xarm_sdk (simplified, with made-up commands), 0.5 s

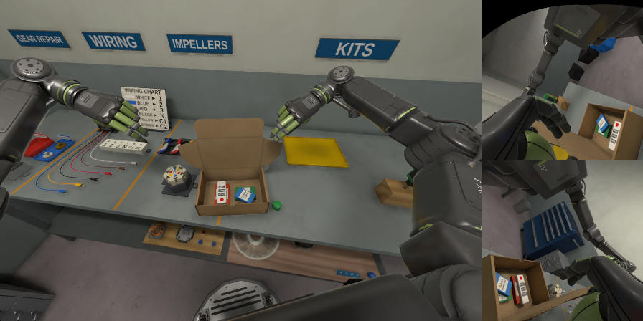R 493 -238 246, 16 49 -86, -56 76 33, 82, tips 15 -2 124, 24 96 126, 6 96 125, -10 40 66, -21 39 60. L 515 189 293, 9 -51 -85, 67 66 -33, 32, tips 15 -24 125, 24 -70 125, 7 -70 125, -10 -40 66, -22 -39 60. Base. Head -12 46. Camera 102 -17 566, 68 -14 -72, -21 -98 0
right.set_servo_cartesian([492.7, -237.8, 245.7, 159.2, 23.4, -152.0])
right.set_gripper_position(730)
right.move_thumb(15.0, -1.8, 124.4)
right.move_index(23.9, 95.6, 125.7)
right.move_middle(5.9, 95.6, 125.1)
right.move_ring(-9.8, 40.4, 66.0)
right.move_little(-21.0, 39.5, 59.8)
left.set_servo_cartesian([515.2, 189.2, 292.7, -159.1, 24.0, 143.4])
left.set_gripper_position(279)
left.move_thumb(15.4, -23.6, 124.8)
left.move_index(24.0, -70.0, 125.0)
left.move_middle(6.6, -70.4, 124.9)
left.move_ring(-9.6, -40.3, 65.6)
left.move_little(-21.6, -39.4, 59.6)
base.move(0.0, 0.0, 0.0)
head.move(-11.9, 46.0)

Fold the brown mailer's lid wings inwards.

right.set_servo_cartesian([507.1, -207.9, 245.1, 159.1, 23.3, -147.4])
right.set_gripper_position(729)
right.move_thumb(14.6, -2.2, 124.3)
right.move_index(23.8, 95.6, 125.7)
right.move_middle(5.9, 96.3, 125.6)
right.move_ring(-9.9, 40.4, 66.1)
right.move_little(-21.5, 39.5, 59.0)
left.set_servo_cartesian([515.5, 189.5, 292.4, -159.0, 24.0, 143.4])
left.set_gripper_position(277)
left.move_thumb(15.5, -23.7, 124.8)
left.move_index(24.1, -69.9, 125.1)
left.move_middle(6.6, -70.2, 124.8)
left.move_little(-21.5, -39.4, 59.7)
base.move(3.6, 9.8, -4.3)
